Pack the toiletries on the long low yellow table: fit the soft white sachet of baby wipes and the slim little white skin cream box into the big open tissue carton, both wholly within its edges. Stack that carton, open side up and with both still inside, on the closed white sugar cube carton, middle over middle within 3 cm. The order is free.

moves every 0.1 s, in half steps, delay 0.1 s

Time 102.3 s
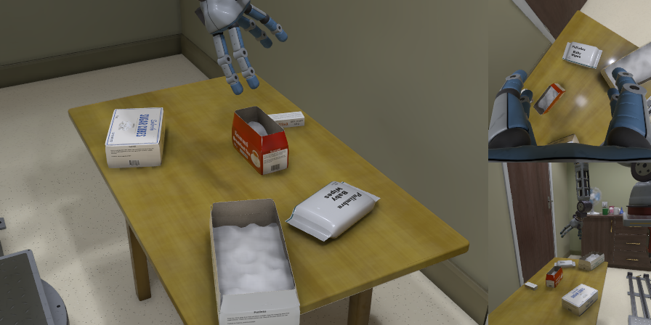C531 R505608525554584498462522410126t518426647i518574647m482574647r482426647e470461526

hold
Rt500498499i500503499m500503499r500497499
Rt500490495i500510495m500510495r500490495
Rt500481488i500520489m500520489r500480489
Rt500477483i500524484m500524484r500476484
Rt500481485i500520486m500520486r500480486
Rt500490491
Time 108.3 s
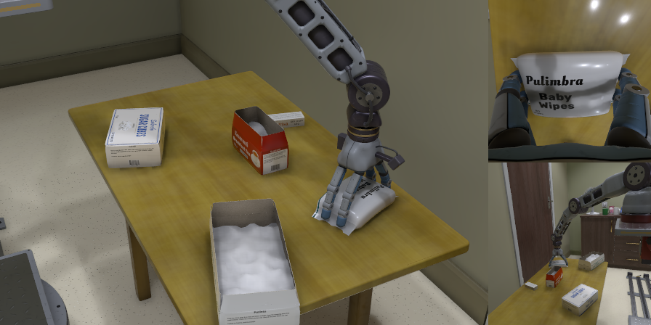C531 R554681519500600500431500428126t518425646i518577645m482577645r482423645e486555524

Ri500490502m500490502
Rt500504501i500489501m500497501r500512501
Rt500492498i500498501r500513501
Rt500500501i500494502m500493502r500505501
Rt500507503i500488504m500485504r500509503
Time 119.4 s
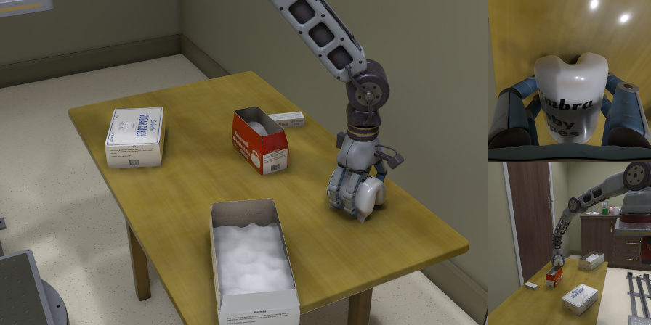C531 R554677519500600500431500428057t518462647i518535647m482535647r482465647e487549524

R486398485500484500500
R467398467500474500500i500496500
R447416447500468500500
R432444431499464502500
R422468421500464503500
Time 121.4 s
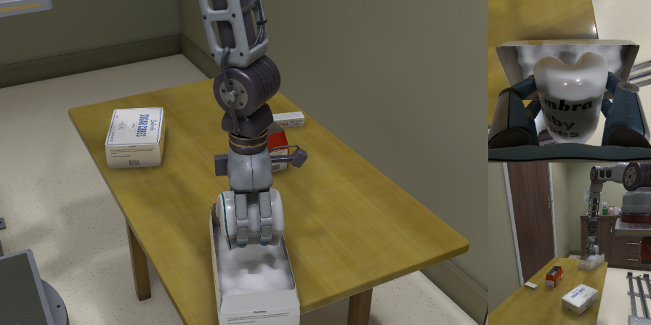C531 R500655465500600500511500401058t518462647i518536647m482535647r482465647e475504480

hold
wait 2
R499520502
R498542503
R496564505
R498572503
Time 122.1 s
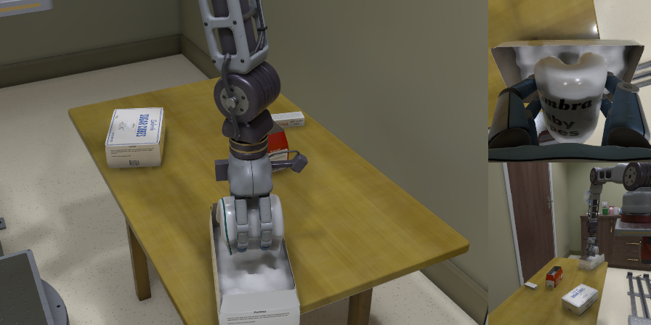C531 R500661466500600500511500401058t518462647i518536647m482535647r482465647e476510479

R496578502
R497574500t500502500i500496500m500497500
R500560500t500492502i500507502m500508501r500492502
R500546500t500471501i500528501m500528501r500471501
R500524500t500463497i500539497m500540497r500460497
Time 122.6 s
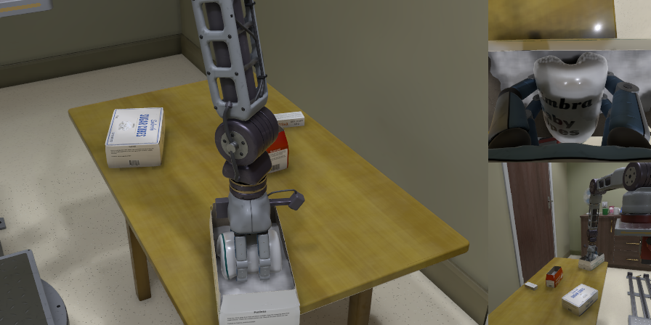C531 R499677466500600500511500401062t518460648i518538648m482538648r482463648e477525479

Rt500470494i500534494m500534494r500465494
Rt500485494i500523492m500522492r500477492
Rt500491494i500513494m500511494r500487494
Rt500495496i500503498m500505497r500498498
Rt500500501i500496502m500497502r500504502
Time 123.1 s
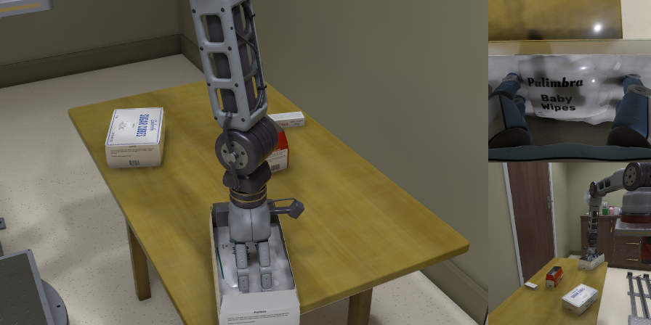C531 R500680466500600500511500401126t518417641i518585641m482585641r482414641e477528479

Rt500508505i500490505m500490505r500510505
R500480500t500506504i500495502m500493503r500505502
R500456500t500499500i500501499m500500499r500499499
R500430500t500493495i500507495m500506495r500493495
R502416501t500499499i500501500m500501500r500499500
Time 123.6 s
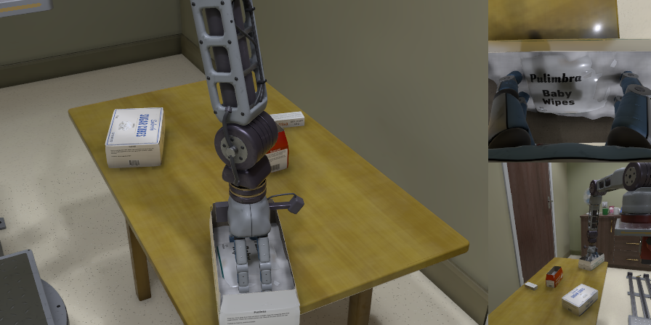C531 R499676466500600500511500401126t518421644i518579643m482579643r482421644e477524479

R505406514t500505503i500493504m500494504r500506504
R507410532500500497500t500510506i500488506m500490506r500511506
R510430561t500511504i500487504m500488504r500512504
R514454587499498494500t500510502i500488502m500489502r500512502
R517478606499498494500i500490500m500489500r500511500
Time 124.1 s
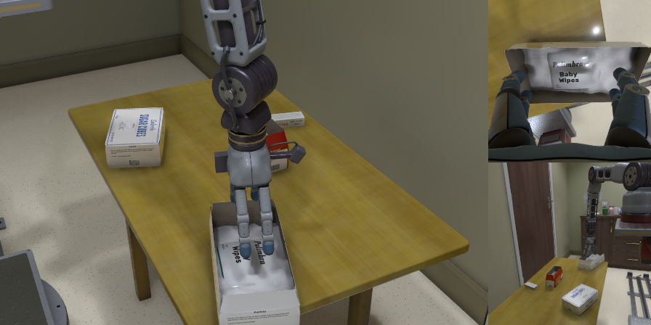C531 R500655472502600499511499401126t518426646i518573646m482574646r482427646e477503484

R517492613499498494500i500491500m500490500r500510500
R519500617497498493500t500503500i500490500m500490500r500510500
R519500617499496492500t500506500i500490500m500490500r500510500
R519500617497496490500t500508500i500489500m500489500r500511500
R520500616498496489500t500510500i500489500m500488500r500511500
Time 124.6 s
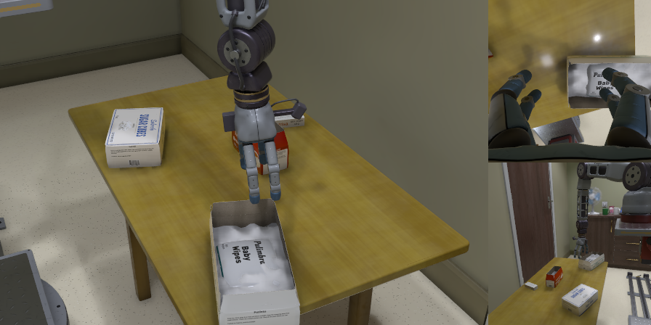C531 R505652503509600497514496401103t518436647i518555647m482556647r482445647e485498511

R519500617499496487500t500510500i500488500m500488500r500511500
R519500617499496487500t500510500i500488500m500488500r500511500
R519500617498494486500t500509500i500490500m500490500r500510500
R517500616499494484500t500509500i500495500m500495500r500505500
R515500615500494483500t500509500i500497500m500496500r500504500
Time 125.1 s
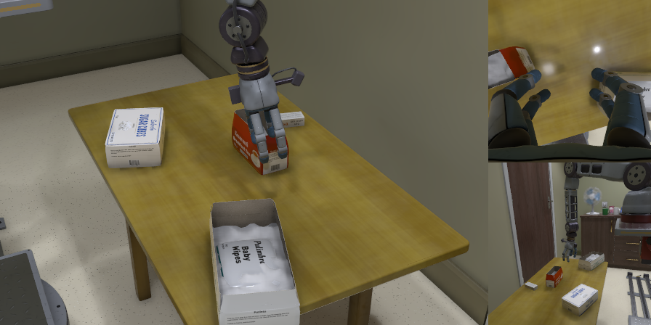C531 R510652533520598496517492402072t518452647i518539647m482539647r482461647e488498538

R515500615503496482500t500510500m500498500
R517502616503496482500t500500499i500495500m500495500r500505500
R518500615504496481500t500503500i500490499m500490499r500509499
R517500616504496478500t500502500i500499500m500501500r500500499
R515500615505496479500t500504500i500499500m500499500r500501499
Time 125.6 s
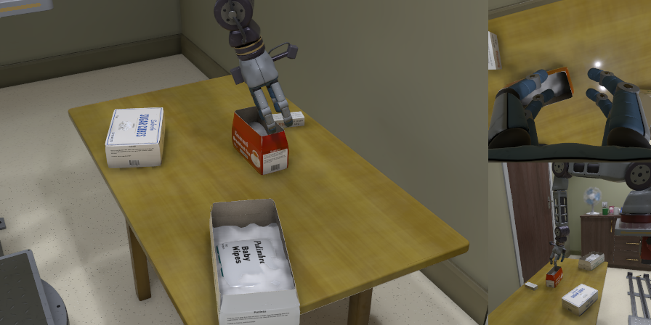C531 R515653559533594498519491402059t518459646i518534647m482534646r482466647e485501558

R515504615506496477500i500505500m500505500r500495500
R517508613509498477500m500503500
R515518612511500478500t500501500i500503500
R516530611511500478500
R515544602512500477500
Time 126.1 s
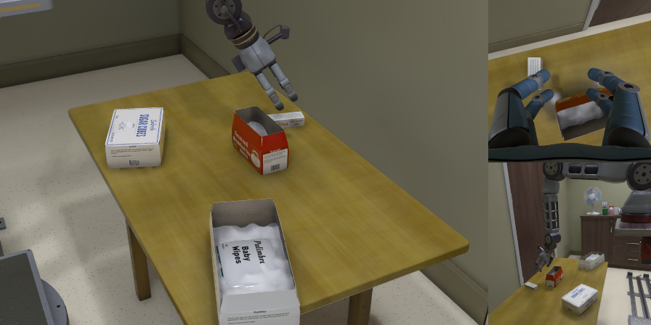C531 R520655591552585505519494402058t518463646i518536646m482536646r482464646e476510584

R512554593514502478500
R508554570511502481500
R505544551509502487500
R503526527
R503510510502500497500
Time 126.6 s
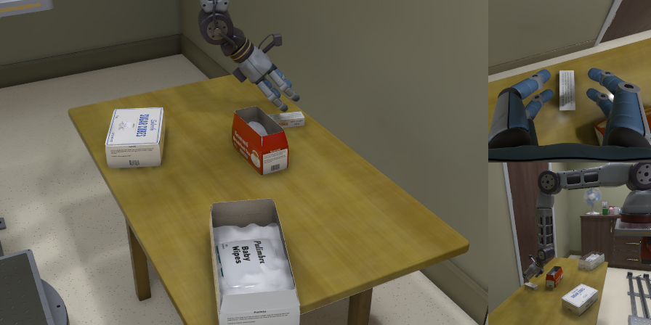C531 R523665609564576511517499402057t518463646i518536646m482537646r482464646e471526594

R502500501
hold
hold
R507514500t500503500i500497500m500497500r500503500
R514528501t500502500
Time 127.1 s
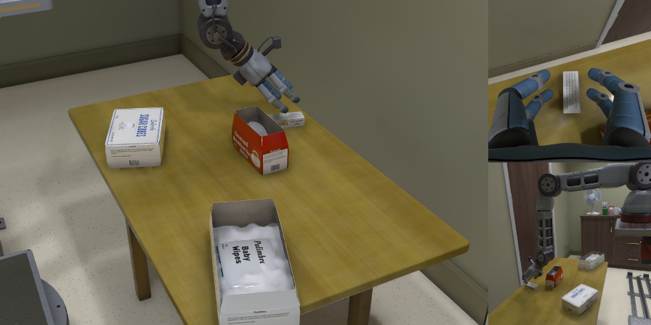C531 R523667611565575511517500401057t518463646i518536646m482537646r482464646e470528595

R516544499t500505499i500492499m500492499r500508499
R510546500t500502500i500498500m500498500r500502500
R504544498t500505500i500496500m500496500r500504500
R501532498500498500500t500507501i500495501m500495501r500505501
R500518500t500510500i500491500m500491500r500509500
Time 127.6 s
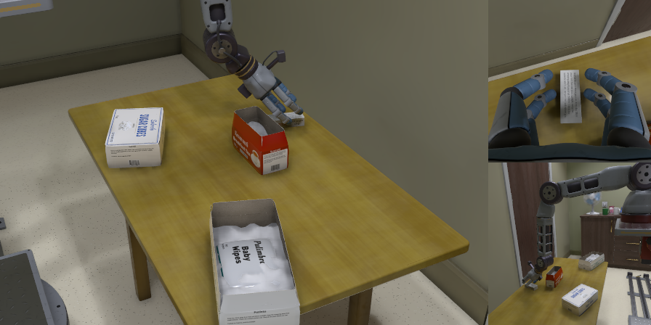C531 R526676611565575511517500401048t518468646i518531646m482532646r482469646e470538593

Rt500507500i500493500m500493500r500507500
R500500500t500504499i500494499m500494499r500506499
Rt500506498i500490497m500490497r500510497
Rt500508497i500488496m500487496r500513496
Ri500490497m500487496r500513496
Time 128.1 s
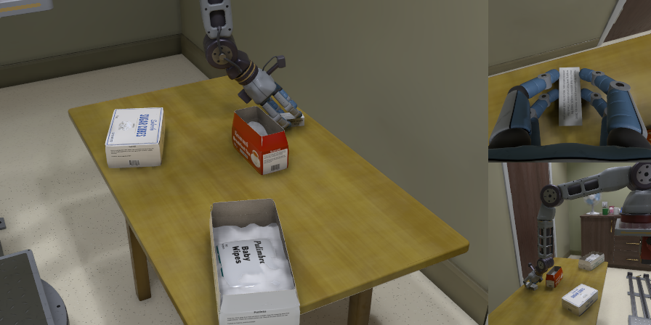C531 R526679610565575512518500402023t518480645i518519645m482524646r482476646e470540593

Rt500503499
Ri500498500
R500486500
R500462500
R501432496500504500500
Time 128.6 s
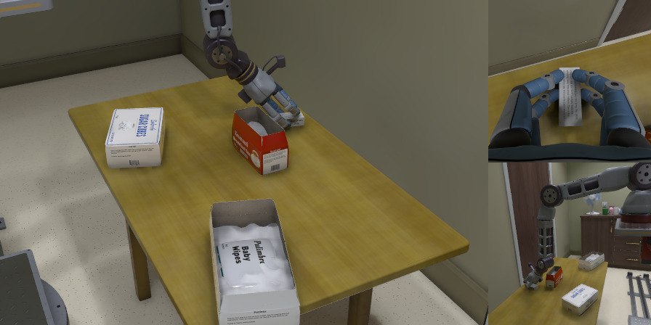C531 R526678610565575512518500402011t518484644i518511643m482523646r482477646e470539593

R499410484500510500500
R494402464500518500500
R490410439500526500500
R487432416499532502500
R484458399500536503500
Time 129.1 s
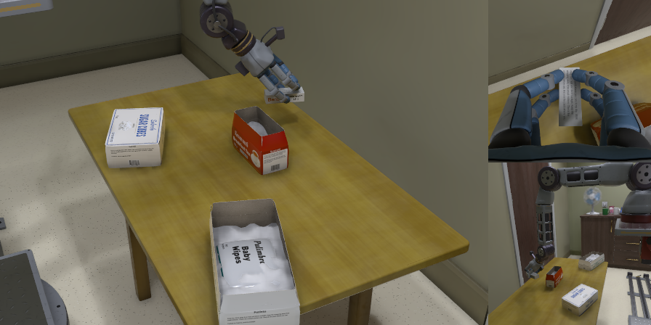C531 R524655601566575503504500400011t518484644i518511643m482523646r482477646e472514591

R481480390502538501500
R480494384500538500500
R480500384500536500500
R481502383499536502500
R483500384499538502500
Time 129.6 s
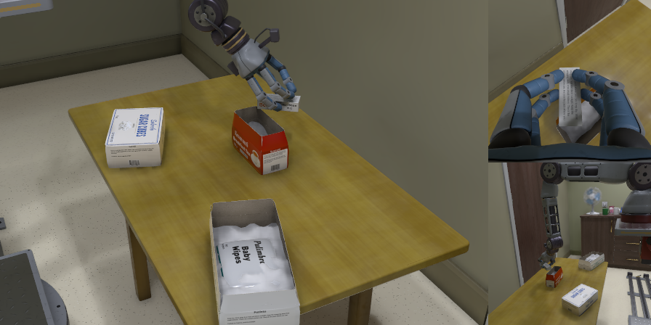C531 R520651575564576485476501403011t518484644i518511643m482523646r482477646e477511583

R482500385500538500500
R480500384500538500500
R480502384499536502500
R483502384499536502500
R483502384500538500500
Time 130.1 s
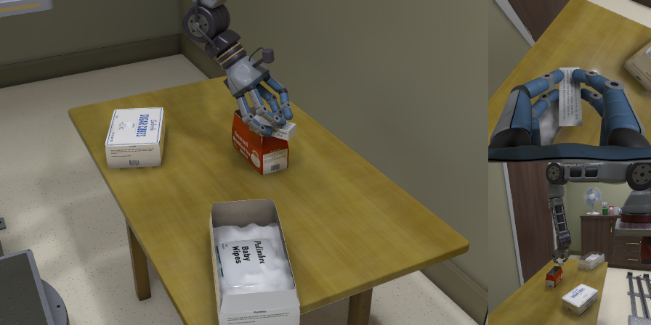C531 R515652546555576466446501416011t518484644i518511643m482523646r482477646e484511568

R483500384500538500500
R480500384499536502500
R481500383499536502500
R481502383500536500500
R483502384500538500500
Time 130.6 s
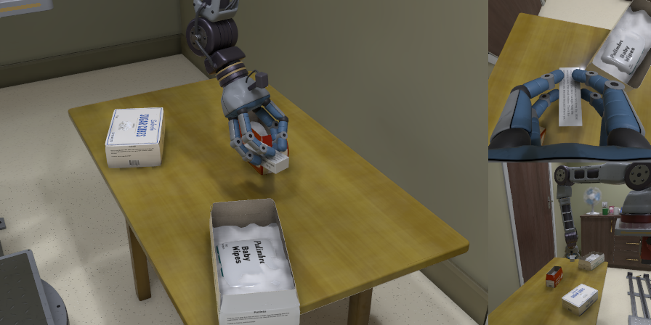C531 R509652512539577449420501439011t518484644i518511643m482523646r482477646e489511543

R482502385500538500500
R483500384499536502500
R481500383499536502500
R483500384500536500500
R482500388500536500500
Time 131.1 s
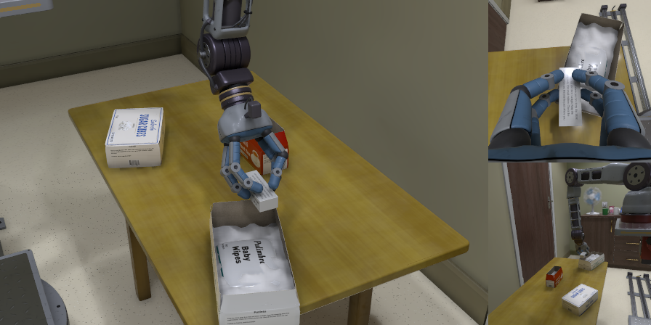C531 R504652483521577440405500468011t518484644i518511643m482523646r482477646e489511518

R484500402500530500500
R490500426500524503500
R492500453499514502500
R498500479500506500500
hold
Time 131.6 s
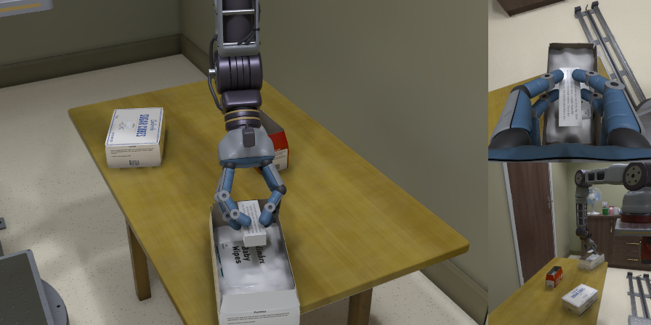C531 R501652463508577437401500488011t518484644i518511643m482523646r482477646e487511505

hold
hold
R498522496500502500500
R496544492500504500500
R494562491500504500500
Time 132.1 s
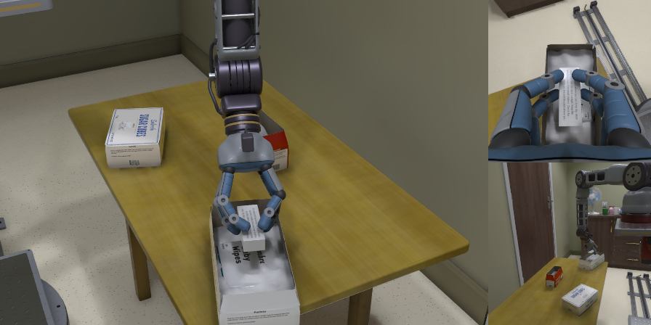C531 R500655463507577437401500489011t518484644i518511643m482523646r482477646e487512505

R496562495
R498556499
R500540500m500488497r500512497
R500522500t500495501i500506501m500494498r500506498
Rt500486503i500517503m500505500r500495500
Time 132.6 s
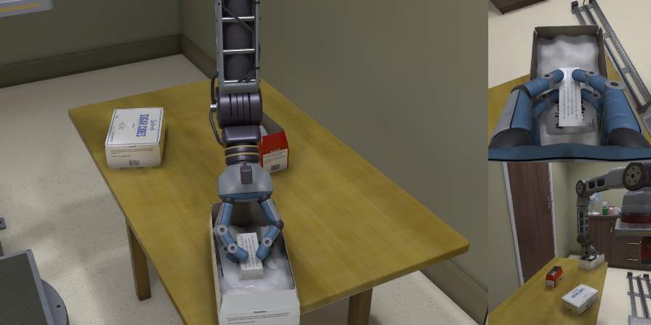C531 R500668462506577437400500490011t518484644i518511643m482523646r482477646e487526504

R500502500t500481503i500523504m500512501r500488501
Rt500484502i500520503m500513501r500487501
Ri500512501
Rt500497500m500507500
Rm500507500
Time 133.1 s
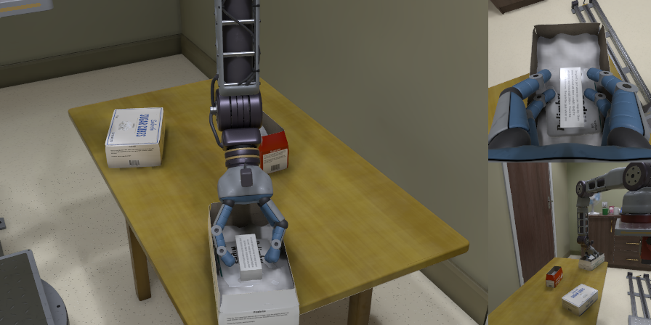C531 R500669462506577437400500490056t518464647i518535647m482532647r482467647e487527504

Rm500508500r500495500
Rm500509500r500494500
R500490500r500493500
R500474500t500501500i500499500r500494500
R500456503502500501500t500497500i500502500m500512499r500490499
R501444506504500501500t500494500i500506500m500514499r500487499
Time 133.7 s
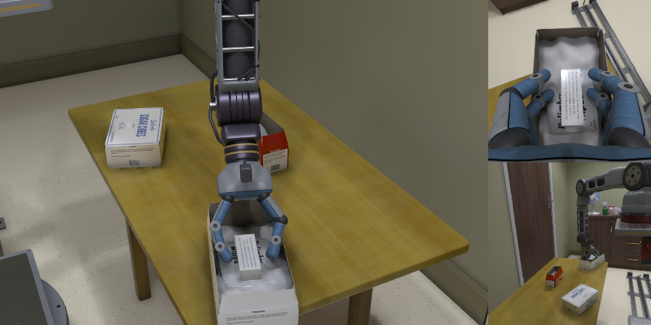C531 R500665462506577437400500490057t518464647i518536647m482538647r482464647e487525504

R497446510507500500500t500491500i500509500m500512499r500487499
R495458514509500501500t500489500i500511500m500507500r500491500
R496476512t500489500i500512500m500505501r500493501
Rt500489500i500512500m500506501r500493501
Rt500489499i500512499m500508500r500491500
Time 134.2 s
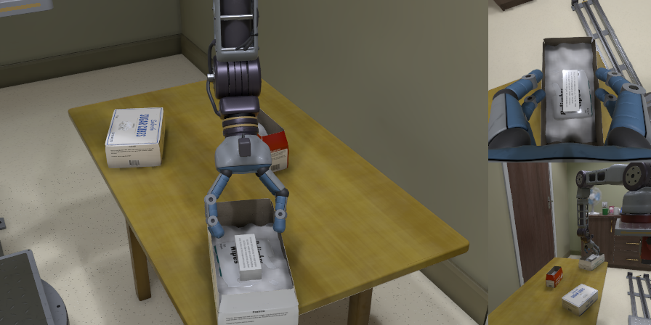C531 R499655464506581441400500490088t518448647i518552647m482554647r482447647e486512504

R500500500t500489500i500512500m500510500r500490500
Rt500489500i500512500m500511500r500489500
Rt500491501i500511500m500511500r500488500
Rt500488500i500511500m500511500r500488500
Rt500489498i500510498m500511498r500489498
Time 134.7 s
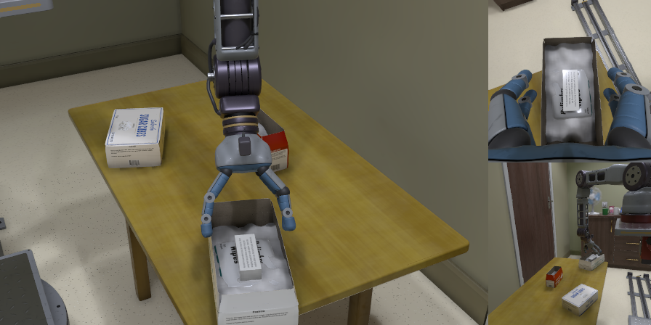C531 R499655464506581441400500490124t518431647i518570647m482570647r482430647e486512504

Rt500489496i500510496m500511496r500490496
Rt500489494i500510494m500511494r500490494
Rt500491494i500510494m500509494r500491494
hold
hold
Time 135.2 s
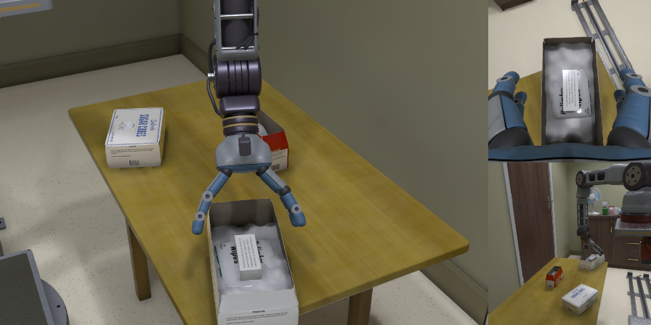C531 R499655464506581441400500490126t518416641i518583641m482583641r482417641e486512504

Rr500498499
hold
R500502500
R498516503500498500500
R496534505
R496550505
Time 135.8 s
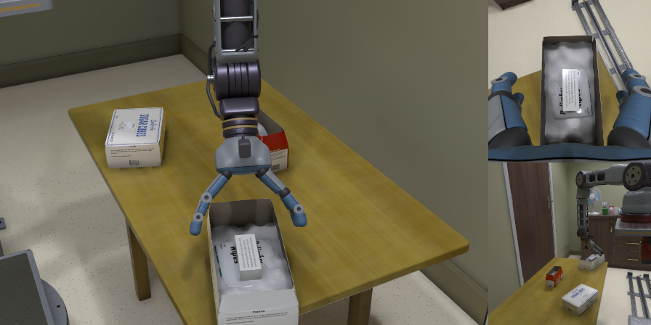C531 R499658465506581441401500489126t518414639i518586640m482585639r482414639e487515504

R498556503t500502501i500497501r500502501
R498552503t500505504i500494504m500496503r500505504
R499540502t500509506i500491506m500493505r500508506
R500522500t500510506i500489506m500490506r500511506
Rt500510504i500488504m500488505r500502500
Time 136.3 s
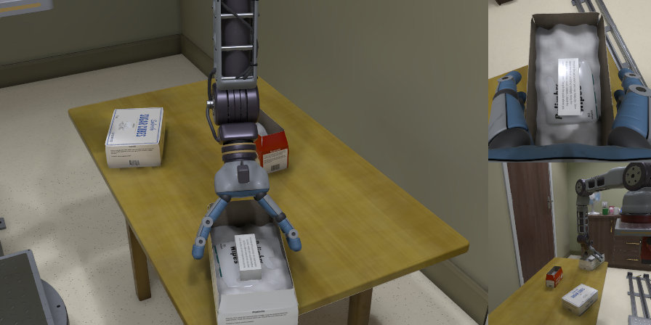C531 R499669465506580441401500489126t518421644i518579644m482581642r482418643e487525505

Rt500508502i500488502m500499500r500500499
Rt500506500i500494500m500502499
Rt500502500i500496500r500499500
Rt500493498i500497501m500498501r500502501
Rt500497500i500491503m500490504r500508504
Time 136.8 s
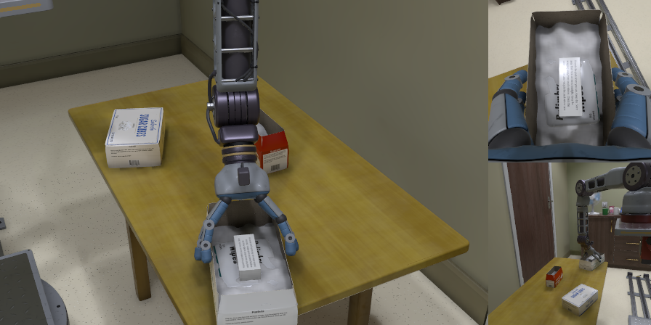C531 R499669465506581441401500489124t518428646i518568646m482580643r482418642e487526504

Rt500503501i500485503m500487505r500514505
Rt500506502i500485503m500487504r500514505
Ri500486503r500513505
Ri500486503
Rm500494503
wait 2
R500492500m500492503
R500480500m500491503
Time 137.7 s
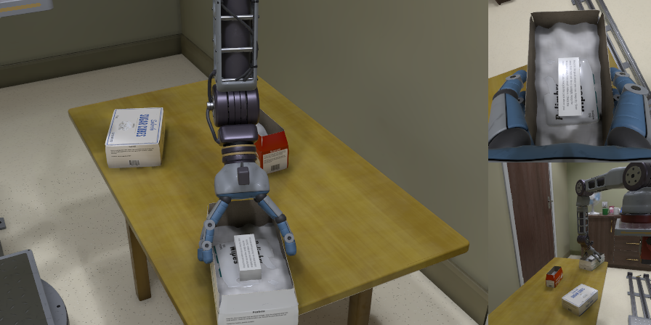C531 R498669465506581441401500490121t518428646i518565648m482574646r482422643e487526504

R500466500
R500462500t500504501m500493502
R502470501
hold
hold
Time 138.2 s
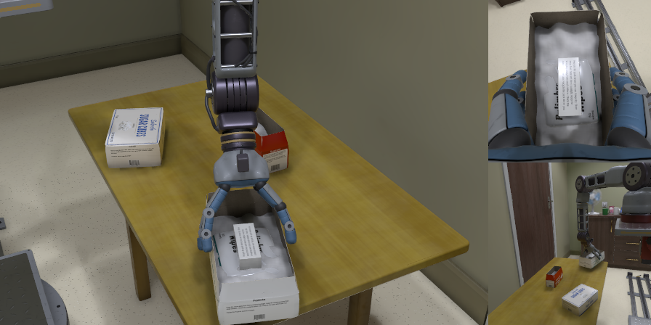C531 R498663465506581441401500489121t518428646i518565648m482572646r482422643e487519504

hold
hold
R498474503500498500500
R493454513500496500500
R478448541501488498500
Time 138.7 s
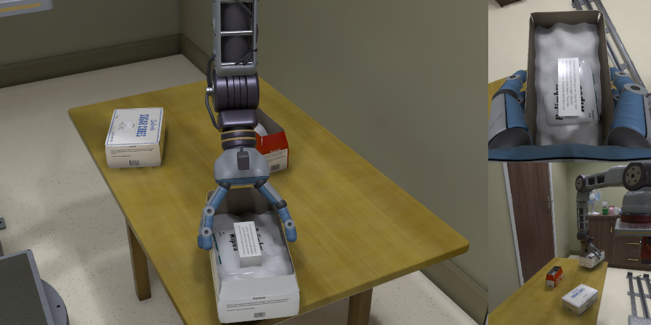C531 R498659466507580441401500488121t518428646i518565648m482572646r482422643e487514505

R460462572502480501500
R446476594502472501500
R444488601500466500500
R442494604500462500500
R442494604500460500500
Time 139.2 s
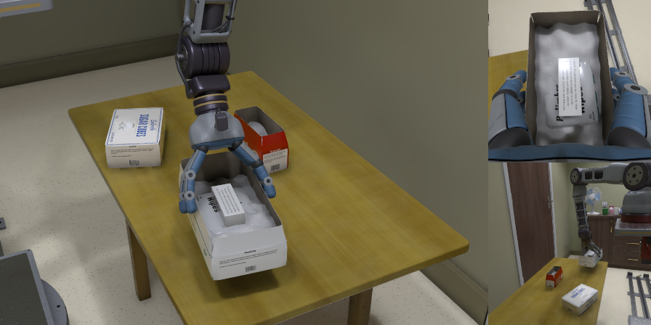C531 R489653483518581444405500470121t518428646i518565648m482572646r482422643e489509517

R440494603500462500500
R440496603500462500500
R440496603502462501500
R442496601502462501500m500495502
R440496600500462500500
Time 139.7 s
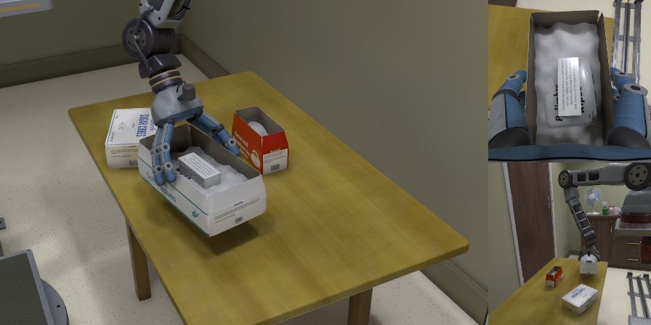C531 R473651512537581454422500437121t518428646i518565648m482572646r482422643e489517550

R442494601500460500500
R442494601500460500500
R442494601500462500500m500494502
R440496600500462500500
R443496599502460501500
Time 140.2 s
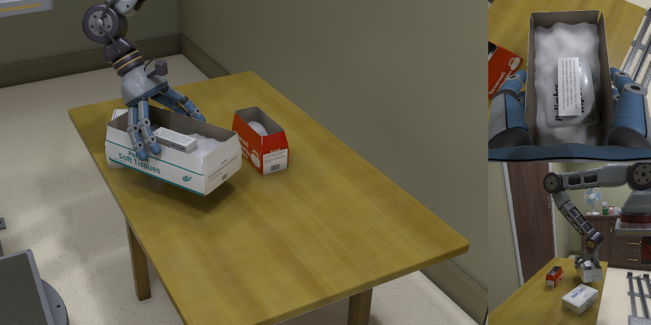C531 R459650538550581469447500415121t518428646i518565648m482572646r482422643e473526591

R443496599502460501500
R443494602500462500500
R442494601500462500500
R443494599500462500500
R445494596500462500500
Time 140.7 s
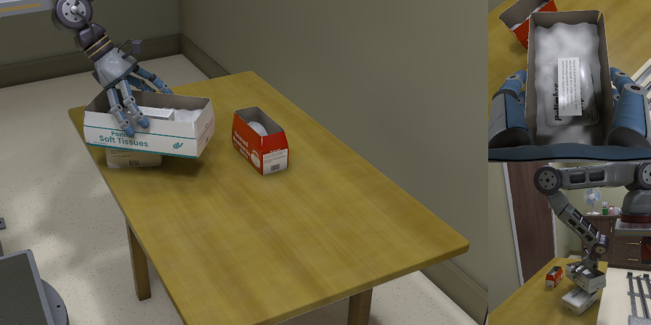C531 R445649564558581488479500402121t518428646i518565648m482572646r482422643e435526625

R449494594500464500500
R458496575502470501500
R470498555502478501500
R484498528
R495498511
